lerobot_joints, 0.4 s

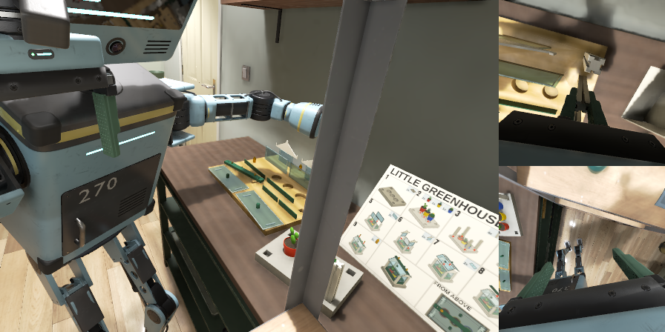R joints 152 46 -85 103 -52 115 -112, 367 -228 466, 0 0 -100, 0 -100 0, 110. L joints 111 69 -96 69 -88 83 60, 503 586 114, 0 0 -100, 87 -49 0, 19. Torso joints 446. Base. Camera 657 -350 600, -43 79 -44, 86 50 7
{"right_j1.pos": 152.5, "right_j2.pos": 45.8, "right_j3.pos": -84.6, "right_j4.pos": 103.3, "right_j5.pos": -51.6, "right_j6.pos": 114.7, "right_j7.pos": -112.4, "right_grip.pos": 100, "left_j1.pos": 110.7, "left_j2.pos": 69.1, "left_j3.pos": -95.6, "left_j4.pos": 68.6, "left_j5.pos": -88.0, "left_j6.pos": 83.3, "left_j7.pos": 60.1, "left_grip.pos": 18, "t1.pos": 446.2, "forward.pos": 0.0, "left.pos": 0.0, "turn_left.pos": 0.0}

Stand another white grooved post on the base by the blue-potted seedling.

{"right_j1.pos": 152.8, "right_j2.pos": 45.8, "right_j3.pos": -84.4, "right_j4.pos": 103.1, "right_j5.pos": -51.5, "right_j6.pos": 114.9, "right_j7.pos": -112.4, "right_grip.pos": 100, "left_j1.pos": 115.8, "left_j2.pos": 69.4, "left_j3.pos": -95.4, "left_j4.pos": 69.7, "left_j5.pos": -88.1, "left_j6.pos": 88.3, "left_j7.pos": 61.1, "left_grip.pos": 10, "t1.pos": 444.6, "forward.pos": 0.0, "left.pos": 0.0, "turn_left.pos": 0.0}
